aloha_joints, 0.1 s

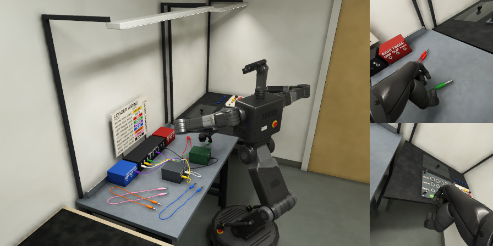R joints 72 90 -81 122 65 -51 36, 399 -387 999, 0 0 -100, 100 8 0, 16, tips 17 25 106, 17 69 107, 6 44 74, -10 40 66, -22 39 60. L joints 69 37 -108 121 16 -74 124, 393 72 856, 7 -30 -95, -97 -25 0, 17, tips 17 -24 107, 17 -69 108, 7 -44 74, -10 -40 66, -22 -39 59. Torso joints 356. Base. Camera -1087 1389 1947, 72 -54 -43, -60 -80 -1
[1.206, 0.649, -1.891, 2.112, 0.279, -1.284, 2.171, 0.18, 0.017, -0.024, 0.107, 0.017, -0.069, 0.108, 0.007, -0.044, 0.074, -0.010, -0.040, 0.066, -0.022, -0.039, 0.059, 1.265, 1.575, -1.407, 2.124, 1.129, -0.883, 0.622, 0.17, 0.017, 0.025, 0.106, 0.017, 0.069, 0.107, 0.006, 0.044, 0.074, -0.010, 0.040, 0.066, -0.022, 0.039, 0.060, 0.356, 0.000, 0.000, 0.000]

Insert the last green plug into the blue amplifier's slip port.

[1.172, 0.603, -1.897, 2.051, 0.242, -1.258, 2.167, 0.18, 0.017, -0.024, 0.107, 0.017, -0.069, 0.108, 0.007, -0.044, 0.074, -0.010, -0.040, 0.065, -0.021, -0.039, 0.059, 1.265, 1.575, -1.407, 2.125, 1.129, -0.884, 0.622, 0.17, 0.017, 0.025, 0.106, 0.017, 0.069, 0.107, 0.006, 0.044, 0.075, -0.010, 0.040, 0.066, -0.021, 0.039, 0.060, 0.356, 0.000, 0.000, 0.000]
